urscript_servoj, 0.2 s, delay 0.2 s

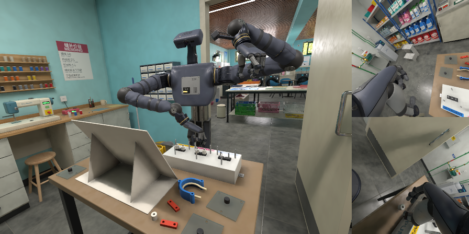R joints 79 19 -106 111 64 -38 -7, 370 92 49, 20 5 -98, -24 97 0, 27, tips 15 26 124, 24 68 126, 7 68 125, -10 40 66, -22 39 60. L joints 108 63 -74 116 73 -110 78, 482 325 385, 0 -1 -100, -83 -56 0, 29, tips 16 -16 107, 16 -77 108, 6 -44 74, -10 -40 66, -21 -39 59. Torso joints 753. Base. Camera 1143 305 415, -90 -37 -25, -36 93 -7
servoj([1.3744, 0.3305, -1.8572, 1.9383, 1.1238, -0.6555, -0.1265]) # right
rq_move(184) # right
set_thumb([0.015, 0.026, 0.124]) # right
set_index([0.024, 0.068, 0.126]) # right
set_middle([0.007, 0.068, 0.125]) # right
set_ring([-0.010, 0.040, 0.066]) # right
set_little([-0.022, 0.039, 0.060]) # right
servoj([1.8774, 1.1065, -1.2980, 2.0330, 1.2706, -1.9224, 1.3576]) # left
rq_move(178) # left
set_thumb([0.016, -0.016, 0.107]) # left
set_index([0.016, -0.077, 0.108]) # left
set_middle([0.006, -0.044, 0.074]) # left
set_ring([-0.010, -0.040, 0.066]) # left
set_little([-0.021, -0.039, 0.059]) # left
set_torso([0.753])
set_base([0.000, 0.000, 0.0000])

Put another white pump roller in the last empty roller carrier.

servoj([1.3149, 0.3204, -1.8831, 1.8881, 1.0737, -0.6224, -0.1432]) # right
set_thumb([0.015, 0.026, 0.125]) # right
set_ring([-0.010, 0.041, 0.066]) # right
set_little([-0.021, 0.039, 0.060]) # right
rq_move(177) # left
set_thumb([0.017, -0.016, 0.107]) # left
set_index([0.016, -0.077, 0.107]) # left
set_ring([-0.010, -0.041, 0.065]) # left
set_base([0.000, 0.000, 0.0001])
